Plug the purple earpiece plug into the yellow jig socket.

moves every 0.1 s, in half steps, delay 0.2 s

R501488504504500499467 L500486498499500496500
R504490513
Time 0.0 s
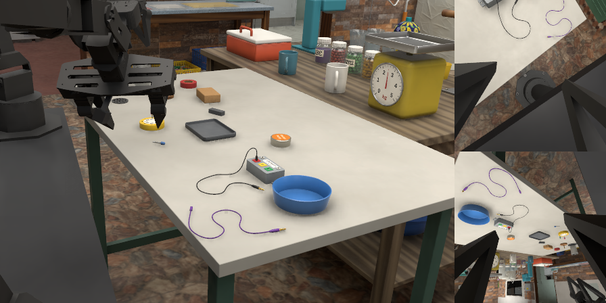C522 R467566429509579561401499515066 L456555513541587473460491409066

R508492527504498499500
R520504555502496498500 L500486498
R534518586500494500500
R546538612498492500500
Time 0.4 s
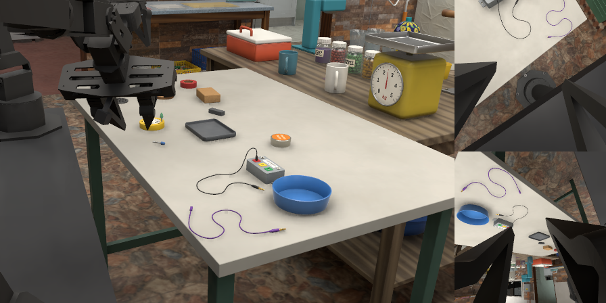C522 R468567431508579561401500514033 L456555513541587473460491409066

R553558625498492500500
R556572629498492500500
R556584629496492501500
R555594625496492501500
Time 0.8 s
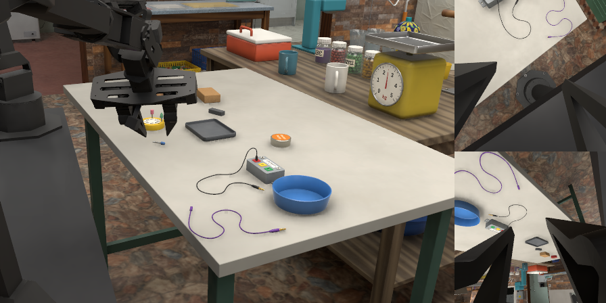C522 R474576447505581558400501509033 L456555513541587473460491409066

R550604618496492501500
R542606601498494500500
R534600584498496500500
R525588562500498498500
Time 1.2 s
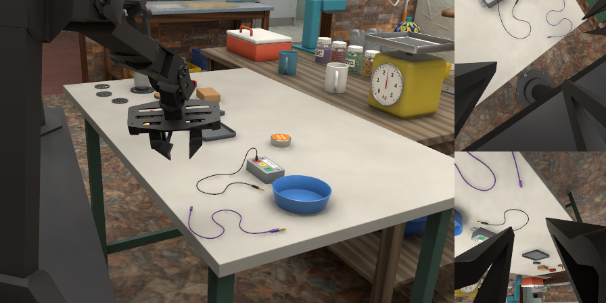C522 R482595465502585553400500503033 L456555513541587473460491409066

R520572545502498498500
R514550530
R511528522504500499500
R510508518
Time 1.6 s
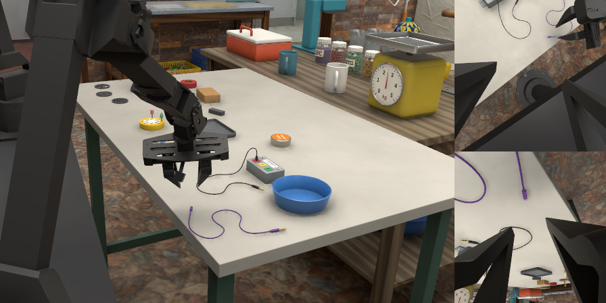C522 R485612473500586550400500500033 L456555513541587473460491409066

hold
hold
R506484513
hold
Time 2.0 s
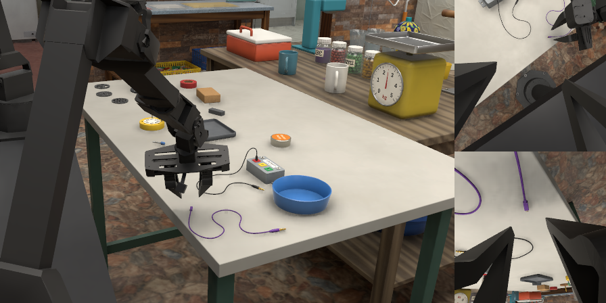C522 R486617474500587550400500500033 L456555513541587473460491409066

hold
R501498506504506499485
R498512502502510500500
R496520497500512500500
R494524497498512500500
R496518499500510498500
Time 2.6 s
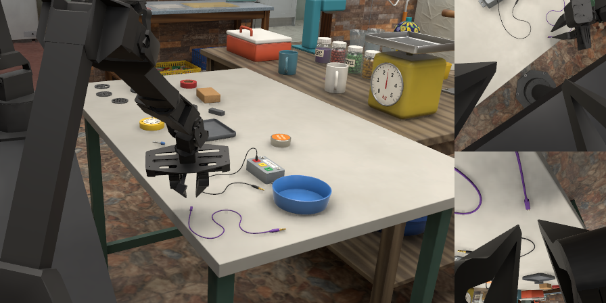C522 R486617475502586551400500504018 L456555513541587473460491409066

R498514502502510498500
R499510504502508498500
R499506504502506498500
R498506500
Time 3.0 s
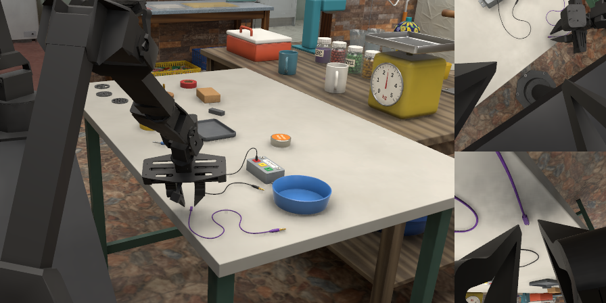C522 R486622474505587549401500510018 L456555513541587473460491409066

R496506497500500500500
hold
hold
R496502497498500500482
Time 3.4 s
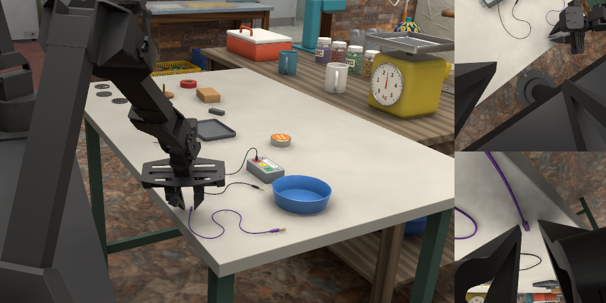C522 R486623474507587549401500513018 L456555513541587473460491409066

hold
hold
hold
R503502496500500500500
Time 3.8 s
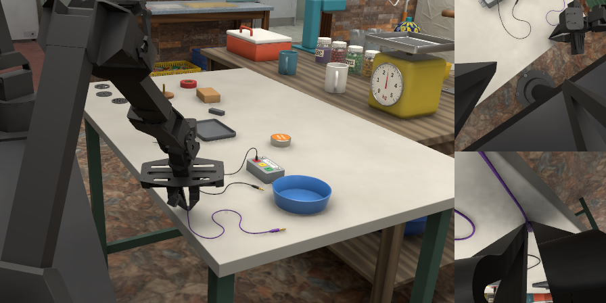C522 R485623474506587549401500513004 L456555513541587473460491409066

hold
hold
hold
R501478504504502499500
R503456510508508497500
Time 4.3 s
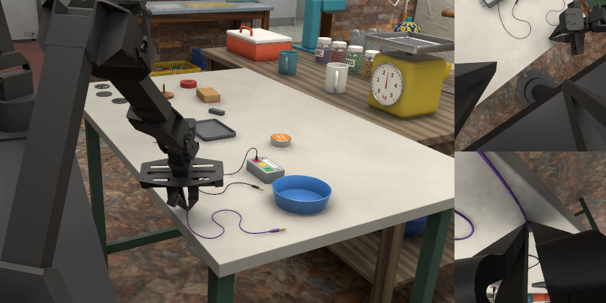C522 R485624474506587549401500513004 L456555513541587473460491409066

R506442517510526497500
R511434522510548497500
R514450518507568497500
R516468516505578495500
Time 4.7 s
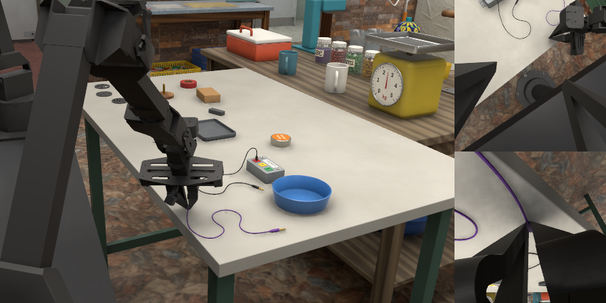C522 R486622474511587548403499523004 L456555513541587473460491409066

R520478513503584494500
R525490510501586494500
R527494508499586494500
R525494510501584494500
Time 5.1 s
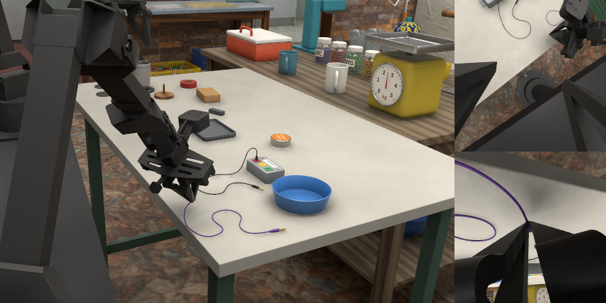C522 R488621474531587538426497567004 L456555513541587473460491409066

R517496509501570494500
R511496508503552496500
R507494509502532498500
R505492509
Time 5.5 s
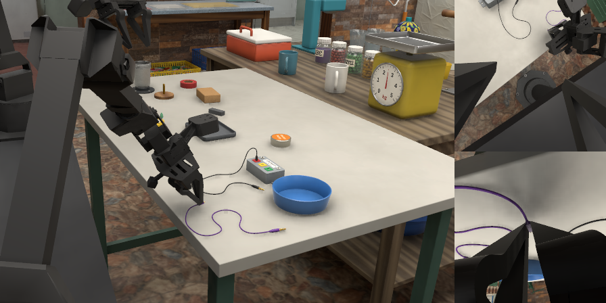C522 R491623474546587518464499593004 L456555513541587473460491409066

R503490510504508499500
R501490510504504499500
hold
hold
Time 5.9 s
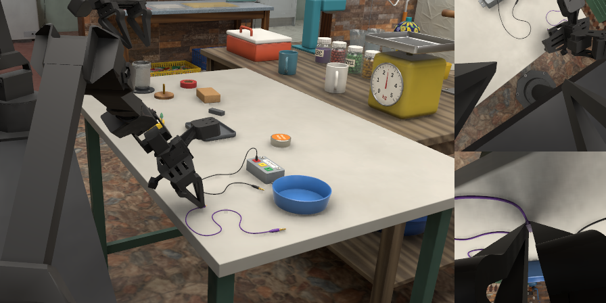C522 R492624473548587513474500597004 L456555513541587473460491409066

hold
R500482512
R500482512504500499518
hold
hold
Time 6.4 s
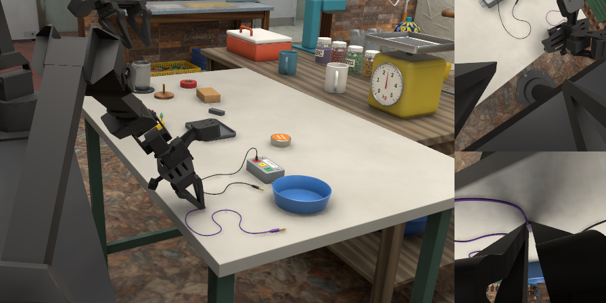C522 R492625473548587512475500597004 L456555513541587473460491409066

hold
hold
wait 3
R497460508507500497500 L500486498496500497467
R494434501509498495500
